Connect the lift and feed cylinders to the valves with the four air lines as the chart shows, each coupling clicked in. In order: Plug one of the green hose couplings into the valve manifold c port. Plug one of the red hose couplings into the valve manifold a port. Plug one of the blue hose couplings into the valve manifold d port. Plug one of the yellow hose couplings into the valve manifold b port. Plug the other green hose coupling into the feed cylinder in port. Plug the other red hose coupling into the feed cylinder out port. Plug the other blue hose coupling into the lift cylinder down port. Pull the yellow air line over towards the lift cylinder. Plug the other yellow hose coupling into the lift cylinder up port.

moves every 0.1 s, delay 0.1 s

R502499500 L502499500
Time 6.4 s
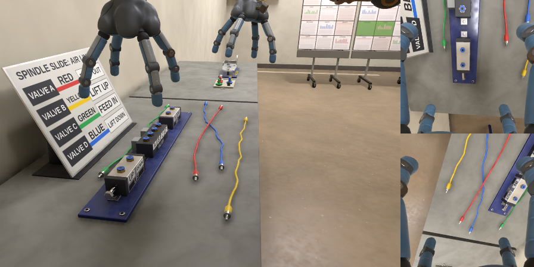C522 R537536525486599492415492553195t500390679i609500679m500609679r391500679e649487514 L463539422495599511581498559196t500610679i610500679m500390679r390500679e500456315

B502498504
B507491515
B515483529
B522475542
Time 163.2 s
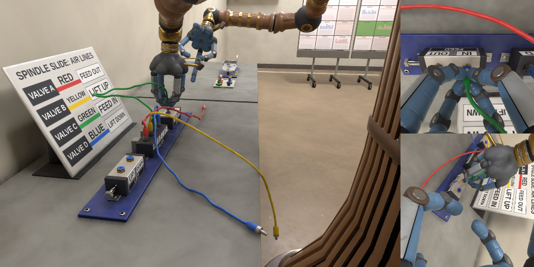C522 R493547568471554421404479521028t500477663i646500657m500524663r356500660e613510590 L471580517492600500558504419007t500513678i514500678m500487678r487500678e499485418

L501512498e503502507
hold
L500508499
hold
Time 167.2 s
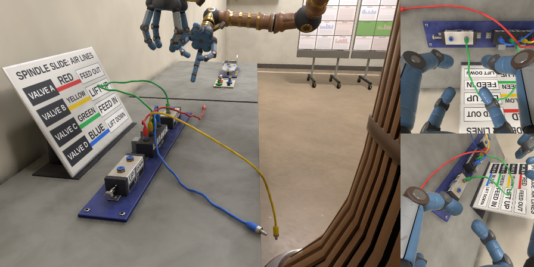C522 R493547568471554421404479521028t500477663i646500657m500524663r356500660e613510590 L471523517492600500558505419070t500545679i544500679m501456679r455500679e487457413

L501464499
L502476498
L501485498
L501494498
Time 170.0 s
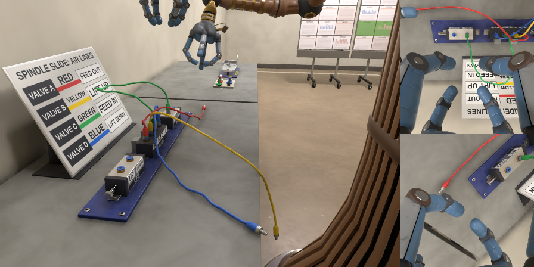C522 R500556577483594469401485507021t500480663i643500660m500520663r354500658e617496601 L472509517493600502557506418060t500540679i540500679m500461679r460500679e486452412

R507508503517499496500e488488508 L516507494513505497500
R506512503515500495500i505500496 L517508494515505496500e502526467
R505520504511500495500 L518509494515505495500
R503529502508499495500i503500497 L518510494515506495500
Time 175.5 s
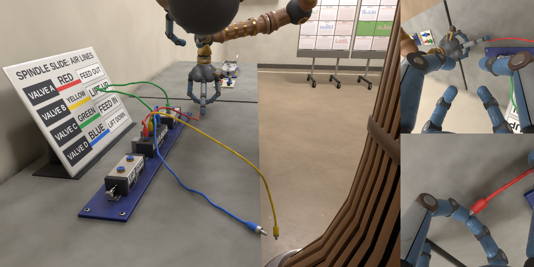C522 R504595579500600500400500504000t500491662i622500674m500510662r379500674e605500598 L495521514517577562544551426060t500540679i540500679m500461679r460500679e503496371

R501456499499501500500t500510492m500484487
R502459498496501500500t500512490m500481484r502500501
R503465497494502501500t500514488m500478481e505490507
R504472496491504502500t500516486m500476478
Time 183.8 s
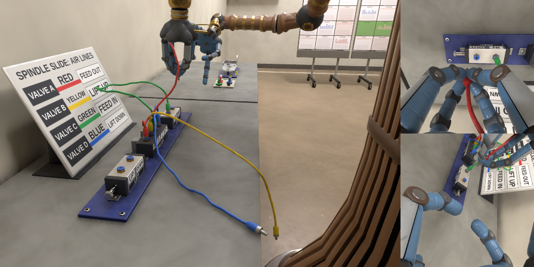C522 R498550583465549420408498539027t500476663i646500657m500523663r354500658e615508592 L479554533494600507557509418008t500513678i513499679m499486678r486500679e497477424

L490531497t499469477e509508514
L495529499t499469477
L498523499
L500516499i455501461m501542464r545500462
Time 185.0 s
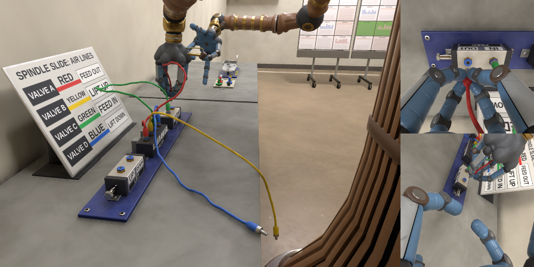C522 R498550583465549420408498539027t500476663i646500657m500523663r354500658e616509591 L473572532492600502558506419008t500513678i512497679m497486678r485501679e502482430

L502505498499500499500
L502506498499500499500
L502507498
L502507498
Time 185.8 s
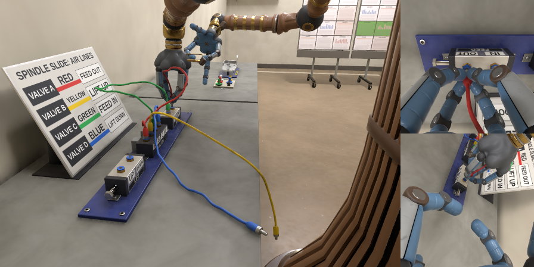C522 R498550583465549420408498539027t500476663i646500657m500523663r354500658e616509592 L474578531494600500558503419008t500513678i512497679m497486678r485501679e504484433

Lt500474483i462503471m503536473r539499471
Lt500471479i459503466m503539468r542499466
Lt500469476i455503461m503542463r546499461
hold
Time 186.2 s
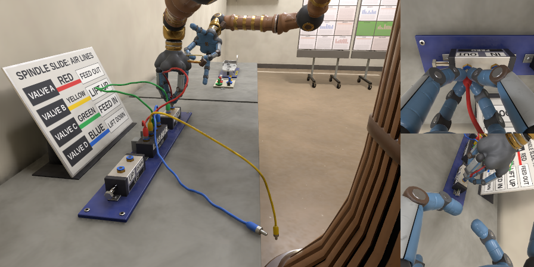C522 R498550583465549420408498539027t500476663i646500657m500523663r354500658e615508592 L474579531494600500558503419007t500513678i512497679m497486678r486501679e504484433

L501502499m503542464
L501505499t500469477
L501508498
L501510498
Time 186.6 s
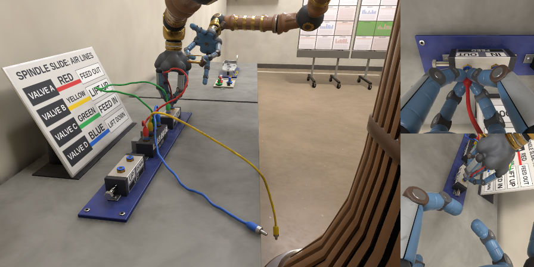C522 R498550583465549420408498539027t500476663i646500657m500523663r354500658e615508592 L474580531494600500558503419007t500512678i512496678m496486678r485502679e505485433

L501512498
hold
hold
hold
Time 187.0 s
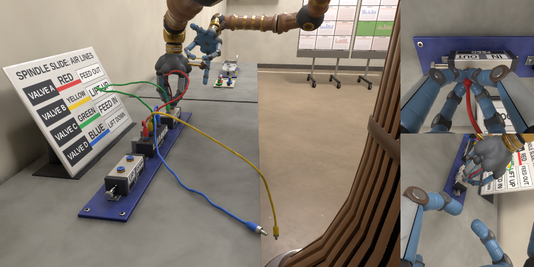C522 R498550583465549420408498539027t500476663i646500657m500523663r354500658e615508592 L474581531494600500558503419007t500512678i511496678m496486678r485502679e505485434

L501502498e500498505
L501498498
L501497499
hold
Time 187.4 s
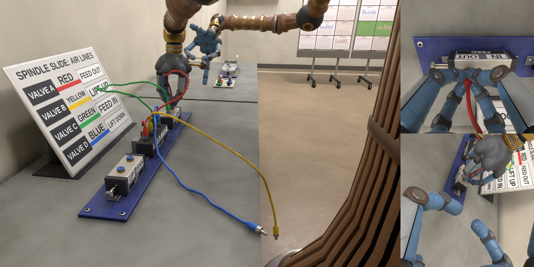C522 R497550583465549420408498539027t500476663i646500657m500523663r354500658e615509592 L474581531494600499558503419007t500512678i511496678m496486678r485502679e505484433

Lt500472480i460504467m504539469r542498466
Lt500469477i456504462m504542464r546498462
Lt500487490i477502483m503521485r525499482
Lt500511499i508500501m500492501r492500501
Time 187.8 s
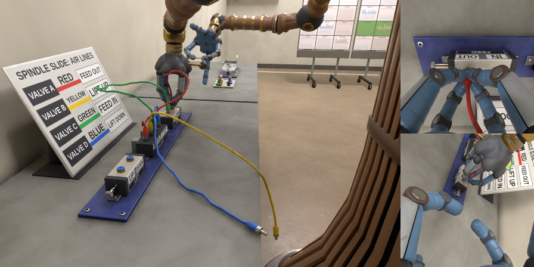C522 R498550583465549420408498539027t500476663i646500657m500523663r354500658e616509592 L474581531494600500558503419007t500512678i512496678m496486678r485502679e505484433

Lt500511499
Lt500512499i508500501m500492501r492499501
Lt500512498i508500500m500492500r492499500
L501500498t500516501i508502500m502492500r492499500
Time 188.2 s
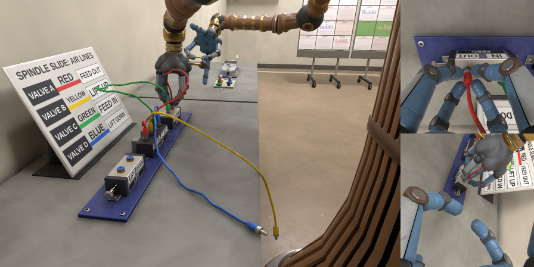C522 R498550583465549420408498539027t500476663i646500657m500523663r354500658e616509591 L474581531494600500558503419029t500526676i520496679m496478678r477502679e505484433

Lt500519503i508503500m503492500r492499500
Li508503499m503492499r492499499
Li508502499m502491499r492499499
Li508501499m501490500r491499499
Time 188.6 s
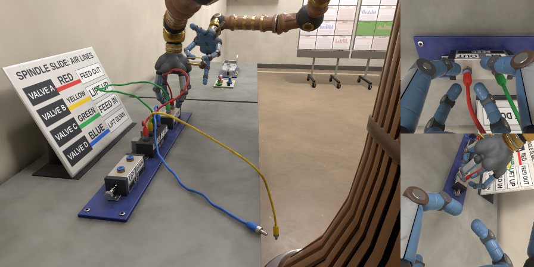C522 R498550583465549420408498539027t500476663i646500657m500523663r354500658e616509592 L474581531494600500558503419057t500544679i529499678m499468677r468500678e505484433

Li511500501m501487502r489500501
Li512500501r490500501
Li511500501
hold
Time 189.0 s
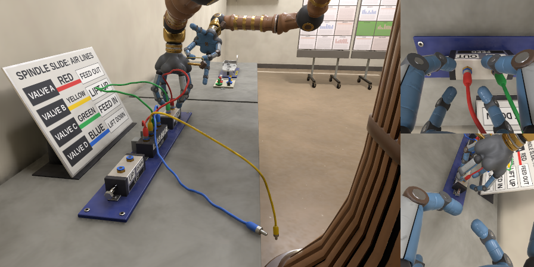C522 R498550583465549420408498539027t500476663i646500657m500523663r354500658e616509591 L474581531494600500558503419069t500545679i542500678m500456679r457500679e505484433

L501496499
L501491499
L500482498
L501473498
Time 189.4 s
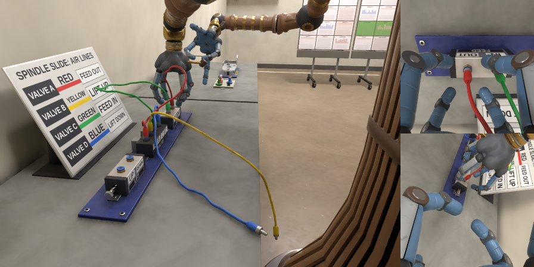C522 R498550583465549420408498539027t500476663i646500657m500523663r354500658e616509591 L474577531494600500558504419070t500545679i545500679m500456679r455500679e503483432

L501464499e491484500
L500458498e489479500
L500453499
L500451499
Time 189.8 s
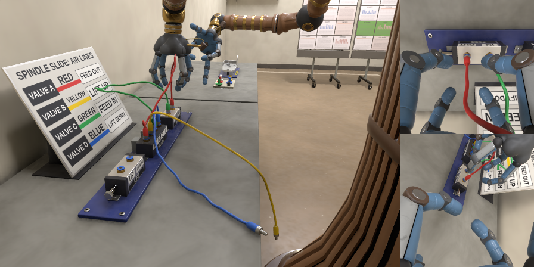C522 R498550583465549420408498539027t500476663i646500657m500523663r354500658e616508591 L474560531493600500558504419070t500545679i545500679m500456679r455500679e498476429

L501450499
L501449499e492476504
L501450499e492473505
L501450499
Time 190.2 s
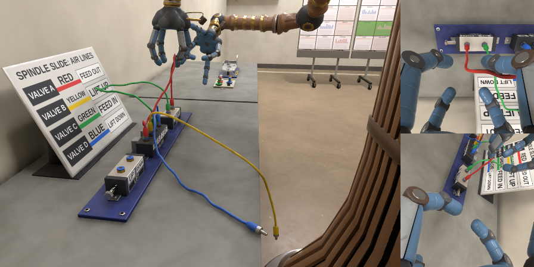C522 R498550583465549420408498539027t500476663i646500657m500523663r354500658e616508591 L473538532493600500558504419070t500545679i545500679m500456679r455500679e494466427

L501455498
L501462499
L501474499
L501483499
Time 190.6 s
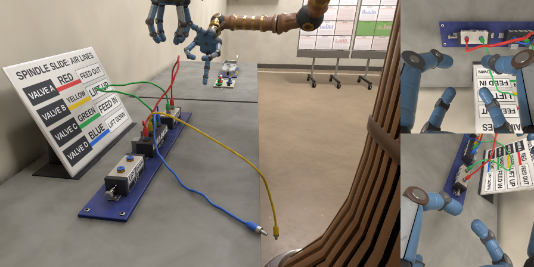C522 R498550583465549420408498539027t500476663i646500657m500523663r354500658e616508591 L474522532494600500558504419070t500545679i545500679m500456679r455500679e492459427

L501492498
hold
hold
hold
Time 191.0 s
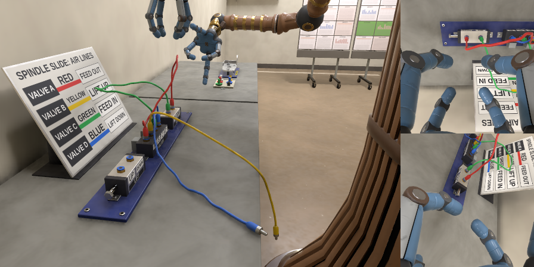C522 R498550583465549420408498539027t500476663i646500657m500523663r354500658e616508591 L473520531494600500558503419070t500545679i545500679m500456679r455500679e492458428

hold
Lt500503501i505500502m500496501r495500502
Lt500515504i526500505m500481505r477500504
Lt500542505i567500499m500464504r443500502
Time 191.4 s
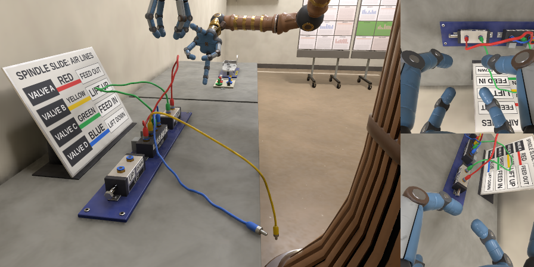C522 R498550583465549420408498539027t500476663i646500657m500523663r354500658e616508591 L474520531494600500558503419074t500547679i548500680m500454680r453500680e492458428

Lt500551502i579500488m500447500r420500488
Lt500546496i566500480m500458497r430500480
Li534500483m500471496
Lt500508497i516500489m500485496r483500489
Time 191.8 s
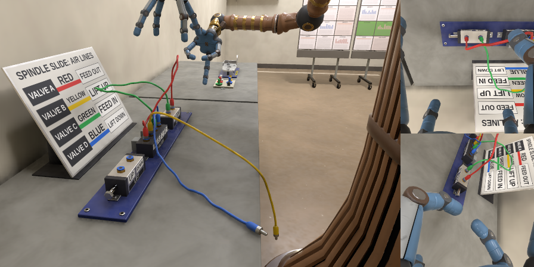C522 R498550583465549420408498539027t500476663i646500657m500523663r354500658e616508591 L474520531494600500558503419182t500603681i630500670m500401682r371500670e492458428

Lt500503499i512500490r487500490
Lt500503499
Lt500503499
Rt500495504i497500502m500506504r503500502 Lr498500498
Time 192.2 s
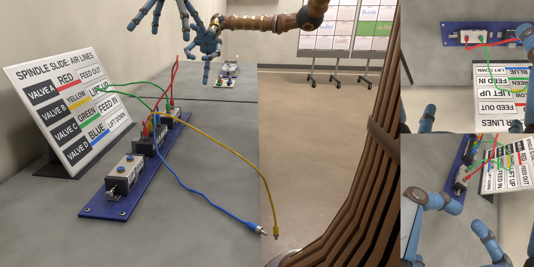C522 R498550583465549420408498539027t500476663i646500657m500523663r354500658e616508591 L474520531494600500558503419196t500610679i645500658m500391679r355500658e492458428

Rt500474515i487500509m500527515r512500509
Rt500445519i475500516m500552519r524500516
Rt500429512i470500517m500569513r530500518
Rt500442501i476500513m500562502r525500513
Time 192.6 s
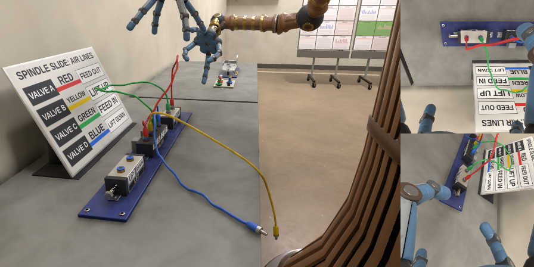C522 R498550583465549420408498539127t500424683i624500672m500571683r375500672e616508591 L474520531494600500558503419196t500610679i645500658m500391679r354500658e492458428

Rt500466496
hold
hold
Rt500502499i498500500m500501499r502500500 L505498496500499502500t500498500m500501500
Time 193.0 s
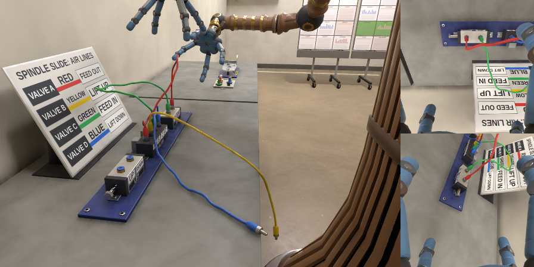C522 R498550583465549420408498539195t500390679i610500679m500609680r390500679e616508591 L473520531494600500558503419196t500610679i645500658m500391679r354500658e492458428

Rt500512499i493500499m500494499r507500500 L510498492501498504500t500492500m500507500
Rt500512499i488500499m500489499r512500500 L518498485503497508500t500487500m500512500e494501483
Rt500510500i489500500m500489500r512500500 L525497479504496511500t500489500m500512500e493502478
Rt500507500i488500500m500489500r512500500 L529496475504494514500t500492500m500511500e495506478
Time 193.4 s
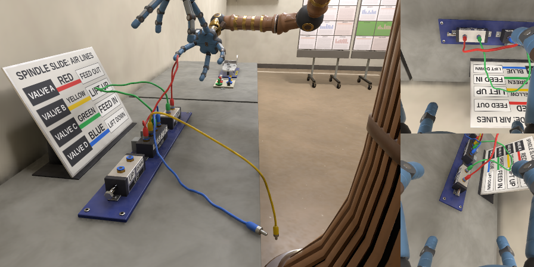C522 R498550583465549420408498539176t500403678i598500679m500599679r402500679e616509591 L480519526482598503561513422176t500597679i645500658m500402679r354500658e489459420

Rt500506500i488500500m500488500r512500500 L533497473504493515500t500495500m500511500
Rt500505500i488500500m500489500r512500500 L534497473504494515500t500495500m500512500
Rt500505500i488500500m500489500r512500500 L532497472504493515500t500494500m500511500e496493490
Rt500506500i488500500m500488500r512500500 L527497469504492514500t500493500m500512500e493478492
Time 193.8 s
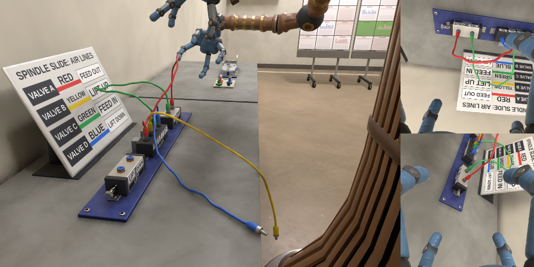C522 R498550583465549420408498539156t500410679i584500679m500586679r416500679e616508592 L493518515459591507563534430155t500590679i645500658m500416679r354500658e488461411

Rt500508500i488500500m500488500r512500500 L521497465505491511500t500492500m500512500e492468492
Rt500509500i488500500m500488500r512500500 L511498458506488506500t500492500m500512500e491465483
Rt500509500i488500500m500488500r512500500 L502499452506486502500t500492500m500512500e492476471
R503498495501499502500t500509500i488500500m500488500r512500500 L496500449506486499500t500492500m500512500e493480461
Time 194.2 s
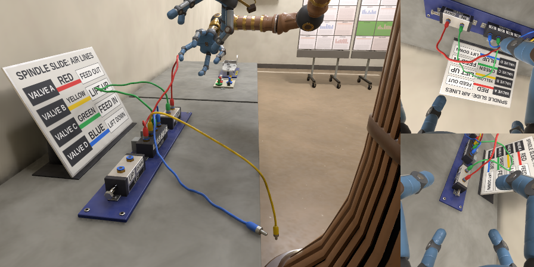C522 R498550583465549420408498539131t500420679i570500679m500571679r430500679e615508592 L498517498447585507569548446131t500580679i645500658m500430679r354500658e484448402

R505497492502499505500t500509500i488500500m500488500r512500500 L495501449507485496500t500492500m500512500e496489455
R509497487503498508500t500509500i488500500m500488500r512500500 L498503451506485493500t500492500m500512500e500503452
R512496483503497511500t500511500i488500500m500488500r512500500 L502506453504486491500t500491500m500512500e503512451
R515495479504497514500t500512500i488500500m500488500r512500500e521516481 L505507456503487489500t500489500m500512500
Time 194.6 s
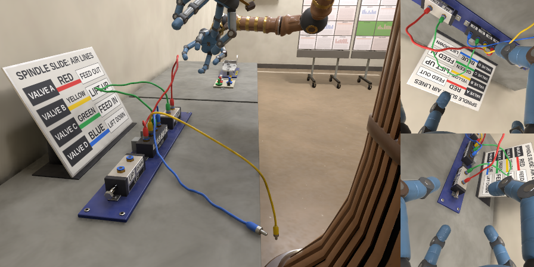C522 R501549578462548421408486536105t500432679i556500679m500557679r444500679e621513587 L497519476453588505583546467107t500570679i645500658m500444679r354500658e484448380

R516495477505497516500t500512500i488500500m500488500r512500500e523519477 L507509458502488487500t500488500m500512497
R516494475505496517500t500512500i488500500m500488500r512500500e521519474 L507509459502488487500t500488500m500512493
R514492475505496516500t500512500i495500500m500494500r505500500 L507509460502488487500t500488500m500511490
R509490479504496511500t500512500i495500500m500494500r505500500 L507509467501490489500t500487500m500511487
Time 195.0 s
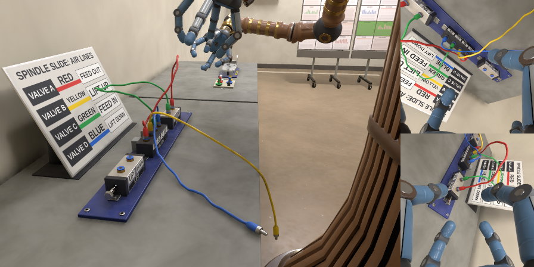C522 R507546568454544423413460530076t500448679i543500679m500544679r457500679e632522575 L501523459470596502594530485076t500555679i645500658m500459673r354500658e489456358

R505489482503496507500t500512500e496517477 L506508475500492492500t500487495m500512490
R503489485502497506500t500503499i492500498m500492498r508500498e484526465 L505507479500493494500t500487490m500511494
R502487483502497506500t500512495i478500491m500478491r522500491e480526462 L506508478500494493500t500489487m500511498
R501476476504496506500t500501500i499500500m500499500r501500500e484517473 L509511469499491491500t500489489m500506500
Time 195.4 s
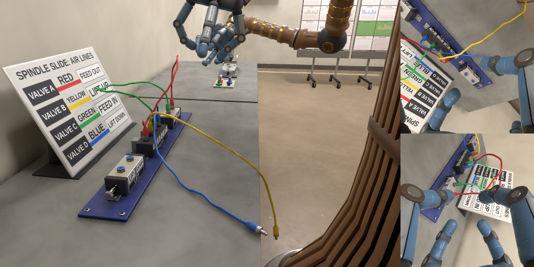C522 R508541561452542423417450524056t500458677i534500677m500534677r466500677e628531561 L504527449481598500598519496046t500538670i645500658m500473663r354500658e495461347

R498465468506496506500t500510497i491500496m500490496r509500496 L512515460499488489500t500490493m500505500
R497460465507495507500t500498503i512500505m500512505r488500505 L514518457499487488500t500492497m500505500
R496459463506494507500t500498502 L515519457499487488500t500495499e529512461
R495465462506494507500 L515521458498487488500t500496500
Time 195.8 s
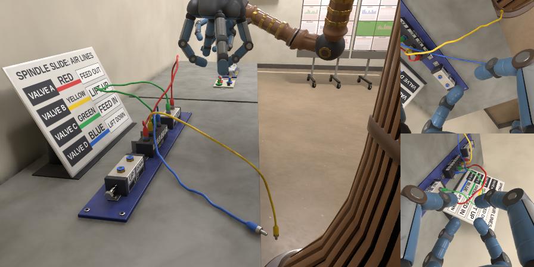C522 R507527549453545424420441514050t500463677i533500677m500533677r467500677e626534556 L509533433497600498599504512031t500528663i645500658m500478663r354500658e503466333

R494473459507494508500i504500501r496500501 L514522459498487490500t500496500
R493482454508494509500e491505491 L514525460499488493500t500494500
R493490450508494510500e491507487 L514528460499488496500t500497498i499500501m500505497r501500501
R494495448509493510500e490508484 L515532461499488499500t500498500i501500500m501500500r499500500
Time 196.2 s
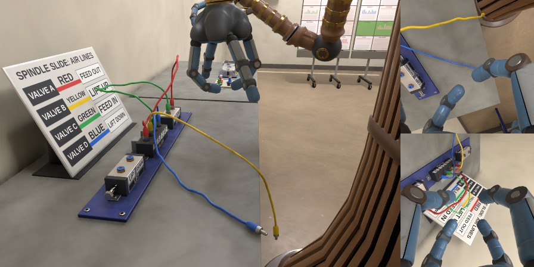C522 R504518530454549425427431500060t500460679i540500679m500540679r460500679e622534555 L516544415510599497595491531023t500522663i645500658m500480663r354500658e519471316

R493497448510493509500e488507485 L515534461499488501500t500499500m500499500
R493499447510493508500e487504490 L515534462499489501500
R493500447509493506500 L515533462499489502500
R492499449509494505500 L515530461499488503500e548500474
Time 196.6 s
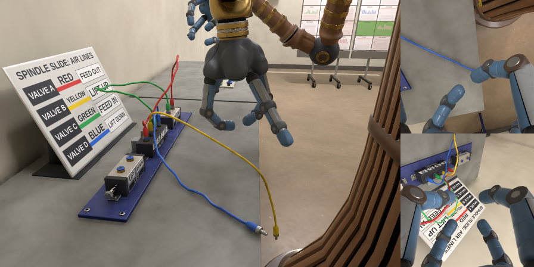C522 R500517504456555428439424479060t500460679i540500679m500540679r460500679e616538549 L523561396510599498587492549022t500521663i646500657m500480663r355500658e544476299

R491500450509494503500 L516526460499487503500e550497475
R491502455507494501500e473490523 L515521463500488504500e550495478
R490504462505495499500e470482537 L513516467500490505500
R489505467504495497500e465480534 L512513471500491504500
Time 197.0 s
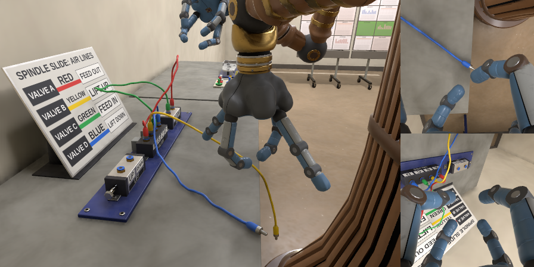C522 R495518484462562432442426465060t500460679i540500679m500540679r460500679e604533558 L528572380504600499577497564022t500521663i646500657m500480663r355500658e566474289

R488507469504495496500e458476531 L510513478500493503500
R486508470503495495500e454471532 L507515483500495503500
R486507470503495493500e448465531 L505517487500496502500
R487505466503495492500e441460525 L504521492500497501500
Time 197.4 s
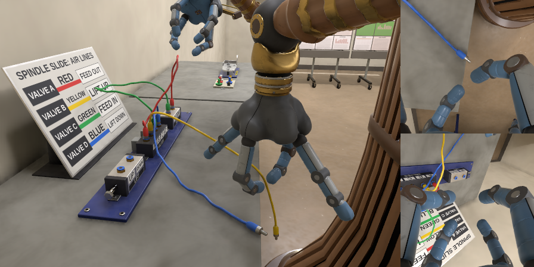C522 R490522469474569433439434455060t500460679i540500679m500540679r460500679e583520572 L531579371501600500571500570022t500521663i646500657m500480663r355500658e579473286

R487502463503495492500e439465509 L503524497
R489499462502494491500e442474492 L502524499
R492495462502493491500 L501524499
R495493469502495493500 L501519500
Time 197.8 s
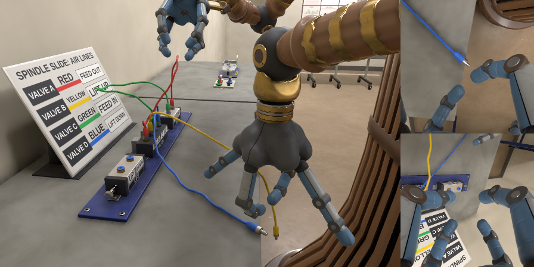C522 R486523454488575435436444447060t500460679i540500679m500540679r460500679e563510573 L532588370501600500570500571022t500521663i646500657m500480663r355500658e581477287

R498494480501497495500 L502512502
R500496491 L502505501
hold
R502499501499500500500
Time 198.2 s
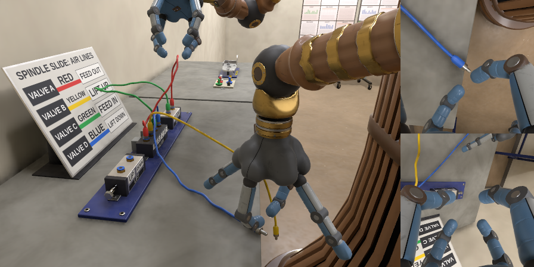C522 R485521446496576436435449444060t500460679i540500679m500540679r460500679e550504567 L532593370500600500570500571022t500521663i646500657m500480663r355500658e581481289

hold
hold
R500499501 L501500500
L501500501
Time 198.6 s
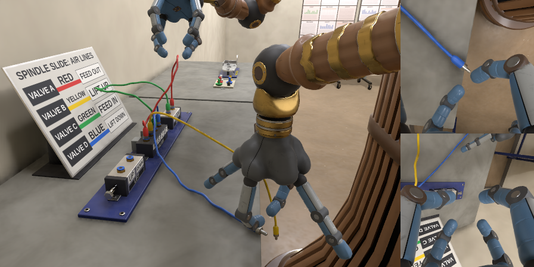C522 R485521446496576435435449444060t500460679i540500679m500540679r460500679e550505567 L532593370500600500570500571022t500521663i646500657m500480663r355500658e581481289

R501499504 L501500502
L501500502
hold
hold
